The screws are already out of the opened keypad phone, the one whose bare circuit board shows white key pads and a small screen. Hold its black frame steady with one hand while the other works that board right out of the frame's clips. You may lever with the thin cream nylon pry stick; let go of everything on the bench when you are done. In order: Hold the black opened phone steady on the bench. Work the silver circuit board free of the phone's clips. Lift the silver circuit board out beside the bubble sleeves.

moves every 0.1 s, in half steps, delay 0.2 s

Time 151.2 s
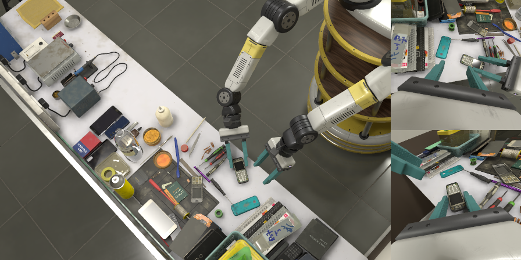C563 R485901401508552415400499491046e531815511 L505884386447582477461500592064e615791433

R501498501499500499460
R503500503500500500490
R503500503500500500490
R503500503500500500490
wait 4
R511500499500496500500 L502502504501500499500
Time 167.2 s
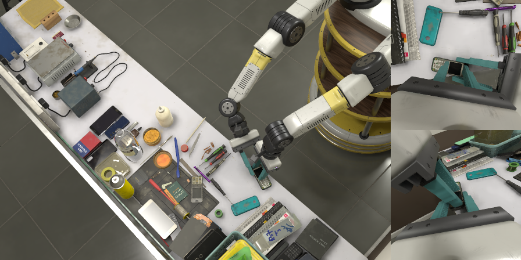C563 R503901395535550420408500460041e536828504 L502901394472595488461500592041e598813441

L507488495
L509492487
L513492477
L516494471
L516492471
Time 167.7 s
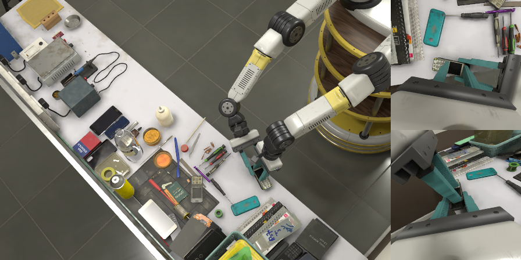C563 R503901395535550421408500460041e536828504 L504899392472595488461500592041e598812441

L514492475
L515490481
L515490489
L511492497
L506496500
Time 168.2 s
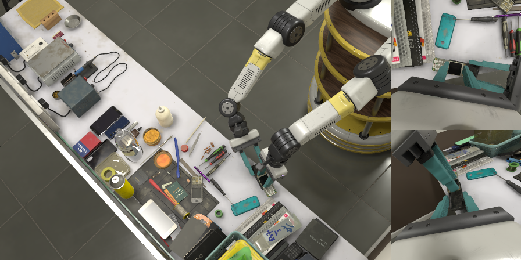C563 R503901395535550421408500460041e536828504 L507897385472595488461500592041e599815440

hold
hold
R505518507 L507498498500492500500
R505514507 L515496492500484500500
R505510507 L523494486500476500500
R505506507 L526494483500468500500
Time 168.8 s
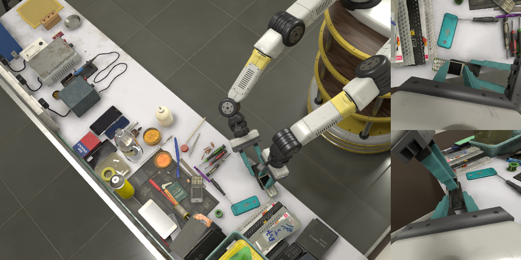C563 R503901395535550421408500460041e536828504 L508896384472595488460500592041e600813439

R505502507 L530496479500468500500
R502498507 L533502476500470500500
R497498506504502501500 L534512472499478501500
R492498503501506501500 L530520473499486501500
R486498503501508501500 L520526483500492500500
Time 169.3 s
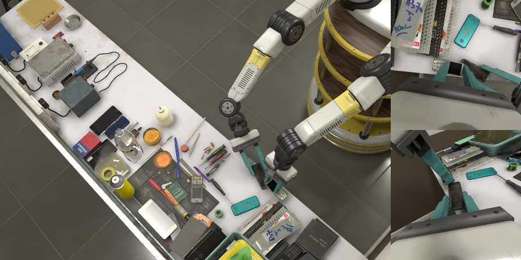C563 R503901395535550421408500460041e536826505 L515896378477595481436500577041e604808436

R482498502501510501500 L510524495
R483498501501510501500 L504516501
R489498503500508500500 L503508503
R494498503 L503502503
hold
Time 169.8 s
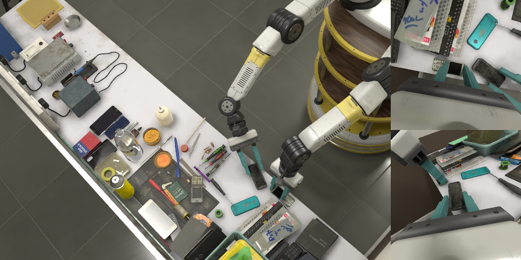C563 R500901395529551419406500466042e535824505 L519903374478595479430500572041e605812435

hold
hold
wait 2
R504496501
hold
hold
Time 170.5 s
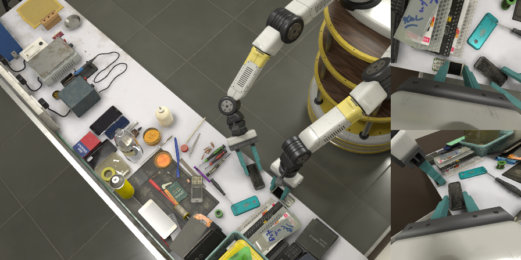C563 R499901395527551419405500468041e535824505 L519903374478595479430500572041e605812435

R503498503
hold
R503498503500500500518 L503502503500500500513
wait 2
L502502504
hold
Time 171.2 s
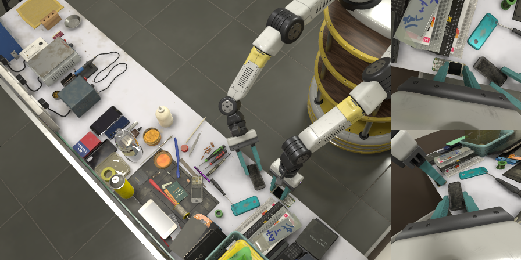C563 R499901395528551419405500468041e535824505 L519903374478595479430500572049e605812435

hold
R503496506 L502500504
R502486507 L502492504
R499472513 L503480506e496488504
R500456521503502500500 L508460510496500504500
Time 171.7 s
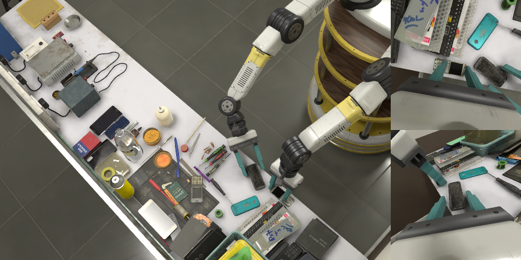C563 R499901395528551419405500468059e535824505 L519903374478595479430500572054e605812435

R503444530504504501500 L515448516492500509500
R512440541510506504500e508398510 L525446523487500515500
R519442550516508504500 L534448531482500519500
R525438555520510505500 L539446538480500519500
R524436563522512506500 L540446542478500521500
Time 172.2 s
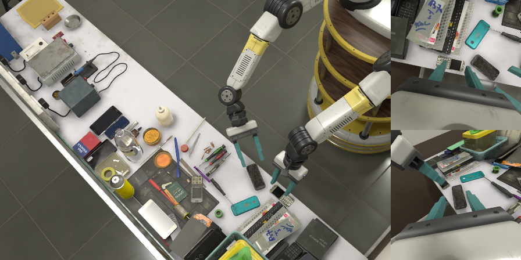C563 R499890401525555420404500471059e534803509 L522893377472592473430500572054e612793434

R522444553517512505500 L534456537484500518500
R516460539513508504500 L525472529491500513500
R511474524510504501500 L518484516493500507500
R505486513 L510488507
L507496501499498501500
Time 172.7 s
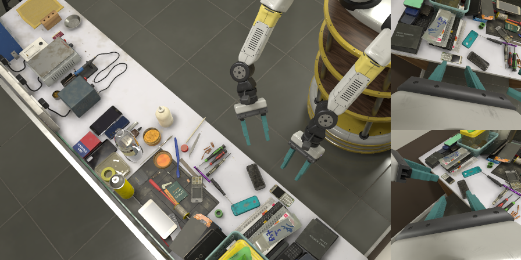C563 R505875415514568428402500481059e543774515 L531881386457580459431500572054e611764452

hold
hold
R501498501
hold
hold
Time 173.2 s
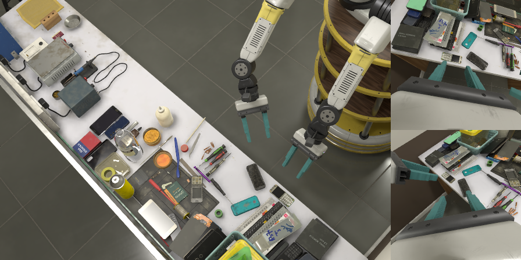C563 R505873416514569429402500481059e545771515 L532879386456579457430500572054e605762460

hold
R500500500
hold
L503500503
hold
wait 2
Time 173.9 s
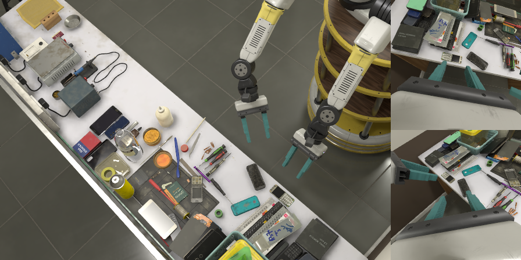C563 R505874416514569429402500481059e544772514 L532880386456579457430500572054e605762460

hold
L503500503
hold
hold
hold
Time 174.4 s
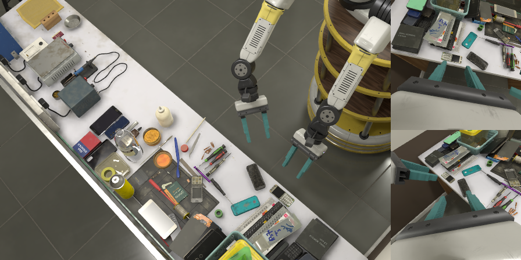C563 R505874416514569429402500481059e544772515 L532880386456579457430500572054e605762460

done
